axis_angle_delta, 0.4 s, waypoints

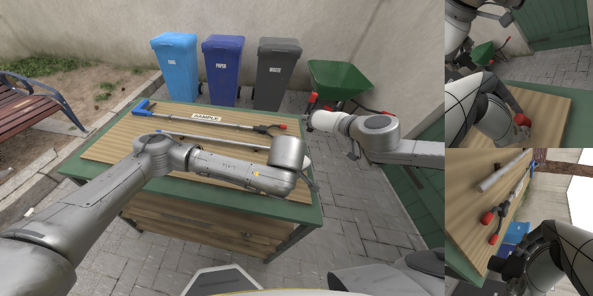R 599 -436 983, 76 -40 -51, 49 87 4, 34, tips 14 24 134, 26 73 136, 8 74 136, -11 47 60. L 403 -288 890, 0 0 -100, -54 84 0, 10, tips 15 -31 134, 16 -68 135, 7 -47 80, -11 -44 72. Base. Camera 134 -13 1371, 68 -8 -73, -12 -99 0

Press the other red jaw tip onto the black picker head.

right position: 0.0 0.0 0.0; gripper: 1.8; thumb: 0.5 3.7 -1.3; index: -0.3 -2.1 -0.7; middle: -0.1 -1.8 -0.7; ring: 0.0 0.0 0.0
left position: 0.0 0.0 0.0; gripper: 0.0; thumb: 0.1 -1.5 -0.5; index: 0.3 1.6 -0.4; middle: 0.0 0.0 -0.3; ring: 0.0 0.0 -0.3
